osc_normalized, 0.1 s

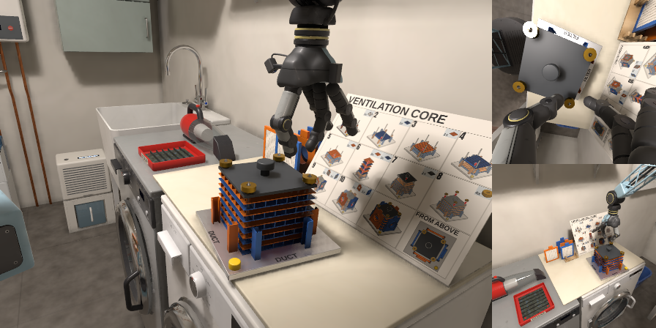R 618 -214 220, 1 0 -100, 99 -16 1, 35, tips 0 -30 176, 30 123 159, 0 28 178, -30 124 157. Base. Camera 92 -519 402, 71 60 -36, 65 -76 3

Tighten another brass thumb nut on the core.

[-0.028, -0.055, -0.026, 0.001, -0.005, -0.056, 0.55, 0.000, 0.000, 0.000, 0.000, 0.000, 0.000, 0.000, 0.000, 0.000, 0.000, 0.000, 0.000, 0.000, 0.000, 0.000]
